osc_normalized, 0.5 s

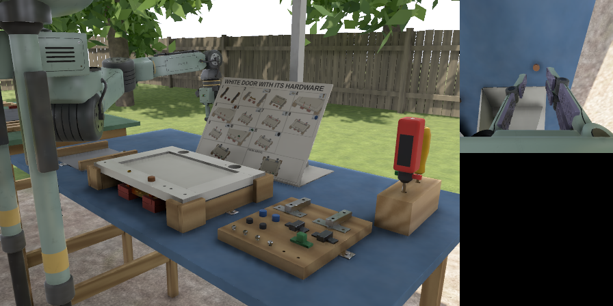R 841 213 77, 0 -8 -100, 100 1 0, 36. Base. Camera -134 -854 360, 68 69 -26, 71 -70 0

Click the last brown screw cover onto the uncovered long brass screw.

[-0.003, 0.002, -0.237, 0.000, 0.000, 0.000, 0.40, 0.000, 0.000, 0.000]
